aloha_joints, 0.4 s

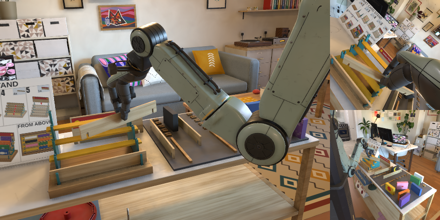R joints 18 11 121 -14 -93 16, 572 -191 189, 4 -4 -100, 78 -63 6, 0, tips 19 47 148, 22 67 150, 8 54 76, -13 52 68. Torso joints 674. Base. Camera 277 491 469, 22 -91 -35, -98 -22 -4
[0.311, 0.184, 2.105, -0.238, -1.621, 0.271, 0.00, 0.019, 0.047, 0.148, 0.022, 0.067, 0.150, 0.008, 0.054, 0.076, -0.013, 0.052, 0.068, 0.674, 0.000, 0.000, 0.000]

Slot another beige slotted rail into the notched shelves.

[0.077, 0.314, 1.858, -0.569, -1.673, 0.731, 0.00, 0.020, 0.059, 0.145, 0.024, 0.056, 0.146, 0.008, 0.054, 0.076, -0.013, 0.051, 0.068, 0.674, 0.000, 0.000, 0.000]
